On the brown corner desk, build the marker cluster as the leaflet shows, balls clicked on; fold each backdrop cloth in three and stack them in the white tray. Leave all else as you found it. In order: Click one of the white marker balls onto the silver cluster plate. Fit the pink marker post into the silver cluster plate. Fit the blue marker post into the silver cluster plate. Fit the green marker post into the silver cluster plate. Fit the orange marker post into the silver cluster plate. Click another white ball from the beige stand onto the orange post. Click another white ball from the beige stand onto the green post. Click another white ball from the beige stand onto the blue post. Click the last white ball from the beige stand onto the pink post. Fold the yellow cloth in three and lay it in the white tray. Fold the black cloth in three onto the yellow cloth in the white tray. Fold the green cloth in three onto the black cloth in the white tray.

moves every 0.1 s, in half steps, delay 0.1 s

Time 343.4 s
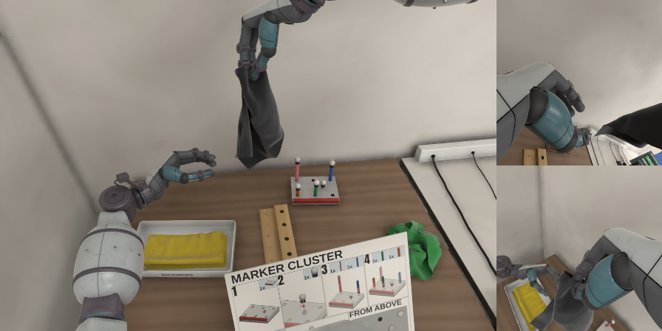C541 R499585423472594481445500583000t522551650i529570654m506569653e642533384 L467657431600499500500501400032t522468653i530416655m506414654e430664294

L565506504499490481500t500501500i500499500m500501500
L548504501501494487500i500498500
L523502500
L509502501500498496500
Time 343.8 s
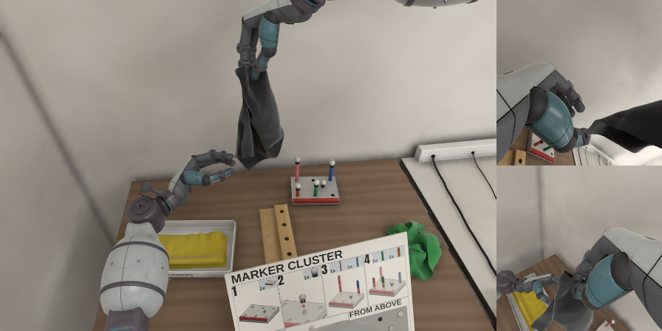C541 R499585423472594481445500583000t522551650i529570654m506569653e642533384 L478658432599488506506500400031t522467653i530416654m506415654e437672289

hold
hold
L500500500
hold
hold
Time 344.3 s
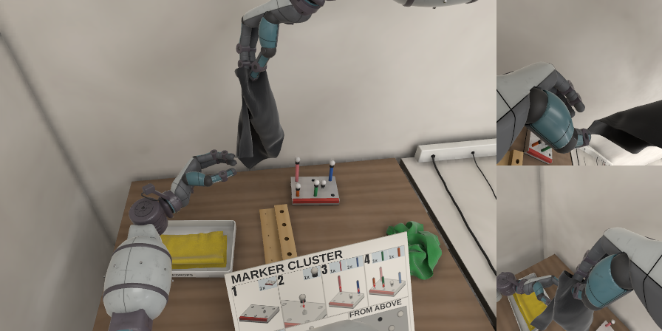C541 R499585423472594481445500583000t522551650i529570654m506569653e642533384 L480658432599486507507500400032t521468653i530416654m506415654e438673289

hold
hold
hold
hold
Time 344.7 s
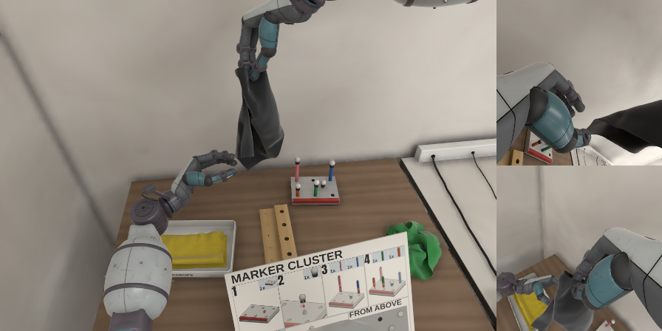C541 R499585423472594481445500583000t522551650i529570654m506569653e642533384 L480658432599486507507500400032t521468653i530416654m506415654e438673289

hold
hold
hold
hold
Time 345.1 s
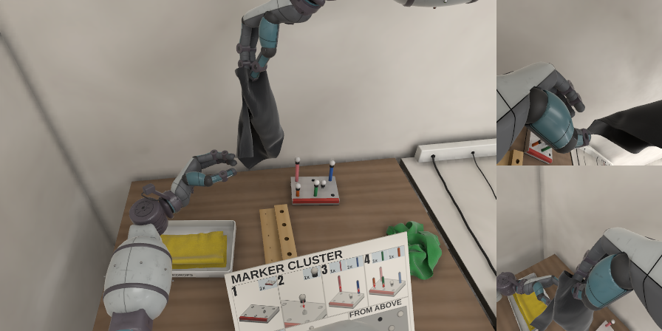C541 R499585423472594481445500583000t522551650i529570654m506569653e642533384 L480658432599486507507500400032t521468653i530416654m506415654e438673289

hold
hold
hold
hold
hold
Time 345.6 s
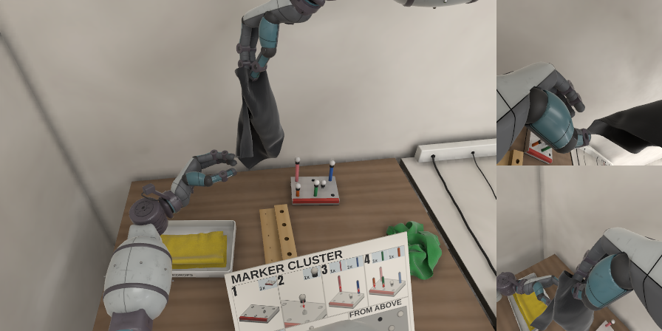C541 R499585423472594481445500583000t522551650i529570654m506569653e642533384 L480658432599486507507500400032t521468653i530416654m506415654e438673289

hold
L507500500t500499500m500501500
L516498500i500501500
L527498502t500497500i500502500
L533498503t500499500i500501500m500501500
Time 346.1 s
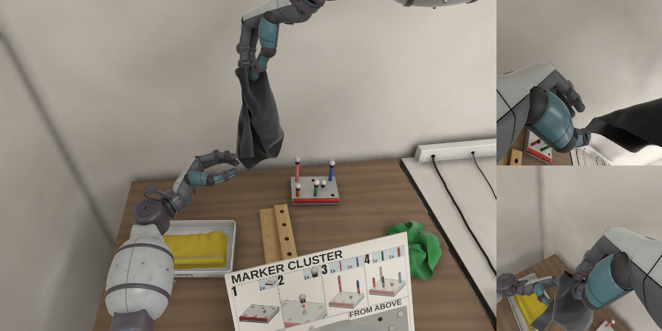C541 R499585423472594481445500583000t522551650i529570654m506569653e642533384 L482658432599486507507500400031t522468653i530416654m506416654e439674289

L537498503t500498500i500501500
L538498502t500494499i500503499m500503499
L531496502t500499500i500501500m500501500
L521498500t500501500
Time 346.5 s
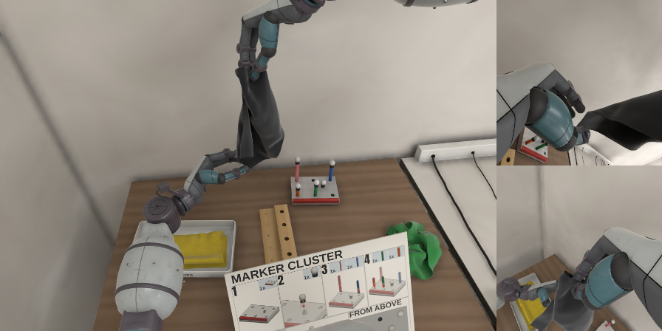C541 R499585423472594481445500583000t522551650i529570654m506569653e642533384 L489657433599486507507500400025t522463653i530419654m506418654e441675289

L509500501
hold
L500500500t500501500
hold
Lt500499500i500501500m500501500
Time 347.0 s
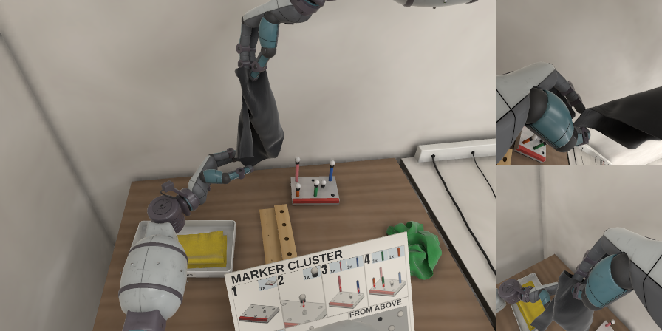C541 R499585423472594481445500583000t522551650i529570654m506569653e642533384 L491657433599486507507500400028t521466653i530418654m506418654e442676289

Lt500496500i500504500m500505500
Li500504500
Lt500496500i500504500m500505500
Lt500497500i500504500m500505500
Lt500497500i500504500m500505500
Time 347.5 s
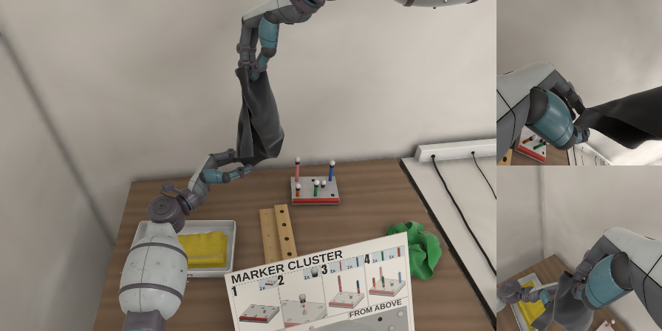C541 R499585423472594481445500583000t522551650i529570654m506569653e642533384 L491657433599486507507500400019t522462653i530422654m506423654e442676289

Lt500497500i500505500m500505500
Lt500497500i500505500m500505500
Lt500497500i500505500m500505500
Lt500496500i500505500m500505500
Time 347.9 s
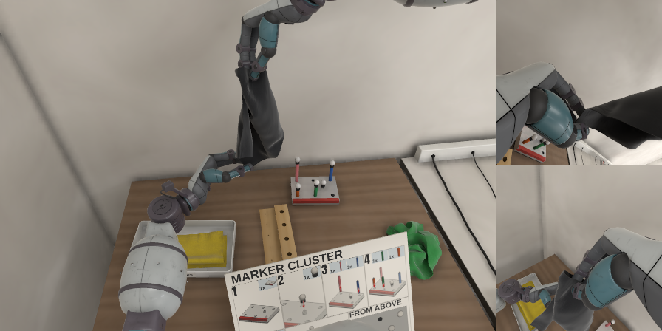C541 R499585423472594481445500583000t522551650i529570654m506569653e642533384 L491657433599486507507500400009t522458653i530428655m506429655e442676289

Li500505500m500505500
Lt499496500i500505500
Lt499496500i500505500m500503500
Lt500496500i500506499m500505500
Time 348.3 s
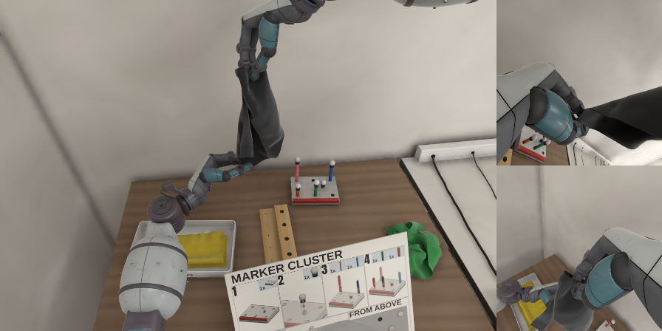C541 R499585423472594481445500583000t522551650i529570654m506569653e642533384 L491657433599486507507500400000t522454653i530434655m506435655e442676289

Lt500495500
Lt500494500
Lt501493498i500507498m500502499
Lt502483494i499513495m500505497
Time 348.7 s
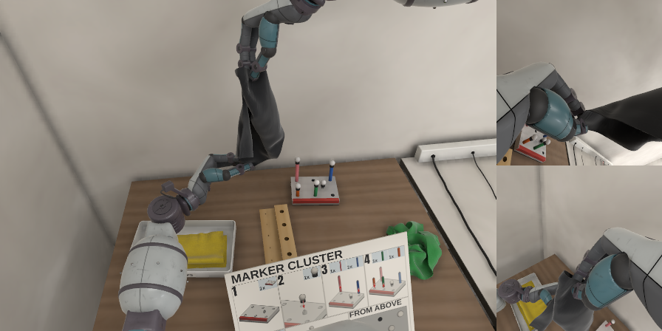C541 R499585423472594481445500583000t522551650i529570654m506569653e642533384 L491657433599486507507500400000t521453654i530435655m506439655e442676289

Lt503475490i498519492m501508495
Lt503472490i498519492m501508496
Lt504473490i500520492
hold
